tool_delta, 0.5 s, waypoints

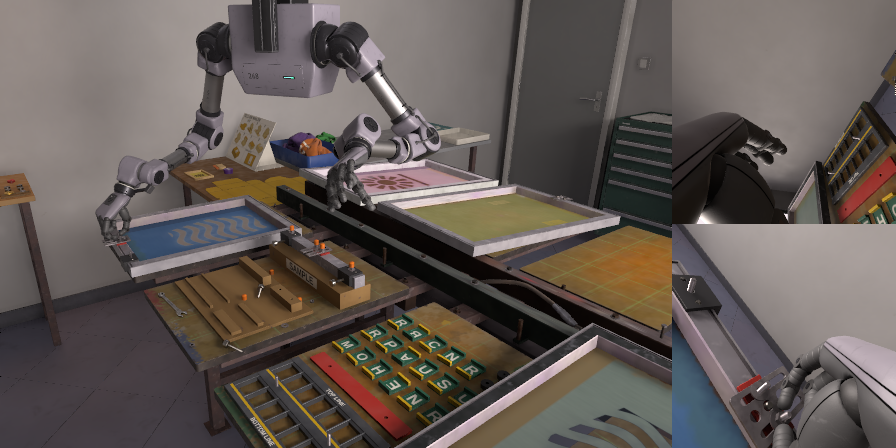R -680 632 1498, -1 100 2, -55 1 -83, 4, tips 15 32 108, 22 59 109, 5 44 68, -12 41 60, -27 38 54. L 37 386 1099, 29 74 -61, 71 26 65, 96, tips 15 12 123, 26 -105 124, 5 -106 125, -16 -106 122, -40 -102 103. Base. Camera 668, 0 36 93, 100 0 0

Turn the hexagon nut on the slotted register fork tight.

R502501498498501434499t501501500i500500500m500500505r500499505l500500504 L500500500500500500500 B500500500
